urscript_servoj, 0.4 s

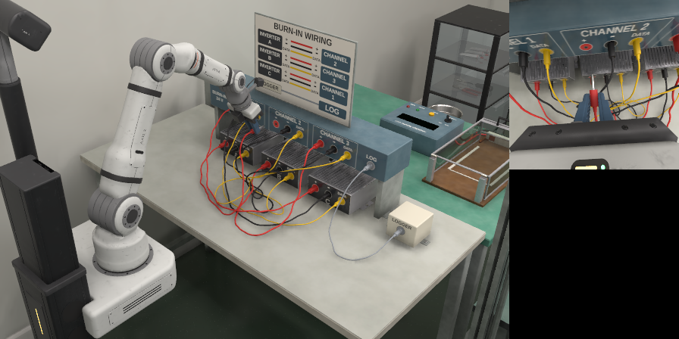R joints -9 23 101 -9 31 18, 669 78 220, 43 -1 -90, -4 -100 0, 14. Torso joints 478. Camera -623 -1156 1173, 61 59 -53, 69 -73 -1
servoj([-0.1556, 0.4092, 1.7644, -0.1544, 0.5361, 0.3070])
rq_move(223)
set_torso([0.478])

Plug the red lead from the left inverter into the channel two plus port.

servoj([-0.1527, 0.5431, 1.6093, -0.1406, 0.5492, 0.2812])
rq_move(255)
